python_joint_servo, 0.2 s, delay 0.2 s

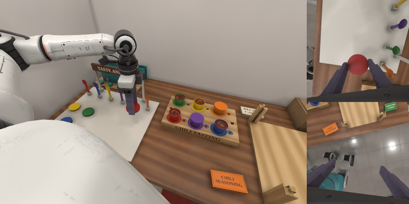R joints 156 55 -113 114 -44 106 -122, 299 -250 386, 0 0 -100, 0 -100 0, 128. L joints 109 81 -108 115 -87 90 -16, 372 394 132, -1 0 -100, 77 64 -1, 59. Torso joints 371. Base. Head 43 42. Camera 131 56 527, 54 50 -67, 68 -74 0
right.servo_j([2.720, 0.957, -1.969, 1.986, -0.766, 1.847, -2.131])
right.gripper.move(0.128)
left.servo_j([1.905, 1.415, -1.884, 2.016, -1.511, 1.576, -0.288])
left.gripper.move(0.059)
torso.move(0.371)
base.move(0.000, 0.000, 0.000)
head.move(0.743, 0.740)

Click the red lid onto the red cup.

right.servo_j([2.720, 0.958, -1.969, 1.985, -0.766, 1.848, -2.132])
left.servo_j([1.875, 1.088, -1.908, 1.826, -1.447, 1.474, -0.173])
left.gripper.move(0.049)
